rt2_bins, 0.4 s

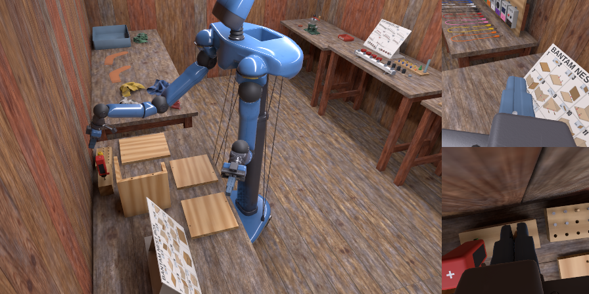R 781 -222 246, 37 -13 -92, -23 -97 5, 6. L 397 559 386, 67 69 -27, 72 -70 0, 0. Base. Camera 903 1348 1300, -41 -69 -60, -87 50 2

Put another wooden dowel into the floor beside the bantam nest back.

0 116 209 165 130 137 128 255 128 128 128 128 128 128 255 128 128 128
